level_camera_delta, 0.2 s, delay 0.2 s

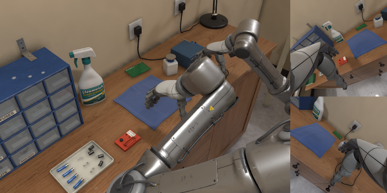R 252 757 955, 0 100 0, -78 1 62, 104, tips 9 -10 133, 25 112 135, 7 113 135, -11 113 131. L 63 680 657, 0 100 0, 79 -1 -62, 104, tips 9 10 133, 25 -112 135, 6 -113 135, -11 -113 131. Base. Camera 904, -1 69 73, 100 2 0

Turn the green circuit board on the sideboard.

R503498498500500500500 L503498498500500500500 B534500501
